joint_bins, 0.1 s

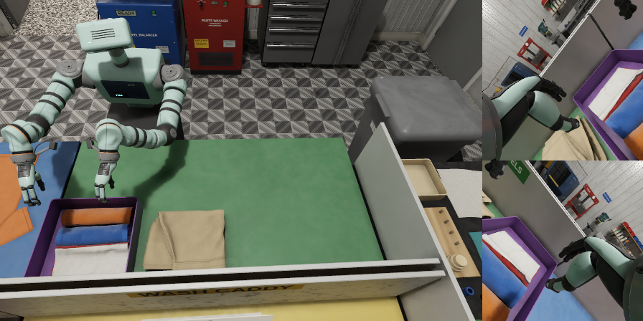R joints 92 29 -18 68 67 -107 54, 723 -125 1087, 20 1 -98, 96 17 20, 48, tips 13 9 104, 18 70 106, 3 70 105. L joints 91 17 -8 71 53 -118 61, 707 91 1086, 21 1 -98, -98 6 -20, 48, tips 12 -9 105, 18 -70 105, 3 -70 105. Torso joints 162. Base. Camera 1174 492 1953, -58 4 -81, -1 100 5

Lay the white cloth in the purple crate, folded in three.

121 130 130 145 135 116 139 177 128 123 128 128 132 128 128 132 128 119 127 134 147 135 109 136 179 129 133 128 128 123 128 128 123 128 128 128 128 128
